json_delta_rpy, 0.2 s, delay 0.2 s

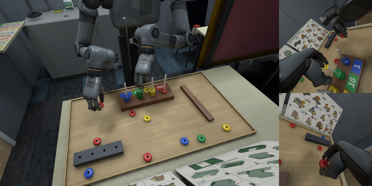R 510 -296 115, 1 -1 -100, 87 -50 1, 29, tips 16 22 124, 25 67 126, 6 67 125, -13 41 57. L 466 -79 156, 1 1 -100, -85 52 0, 39, tips 16 -18 124, 26 -73 124, 6 -73 125, -13 -42 57. Base. Camera 979 -208 631, -68 15 -72, 26 96 -4

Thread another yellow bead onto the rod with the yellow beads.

{"right": {"position": {"x": -5.2, "y": 31.9, "z": 21.0}, "rotation": {"roll": -0.1, "pitch": -0.3, "yaw": 5.7}, "grip": 0.15}, "left": {"position": {"x": 30.9, "y": 37.0, "z": 7.1}, "rotation": {"roll": -0.1, "pitch": 0.0, "yaw": 5.1}, "grip": 0.50, "ring": {"ring_x": 0.2, "ring_y": 1.2, "ring_z": 4.3}}}
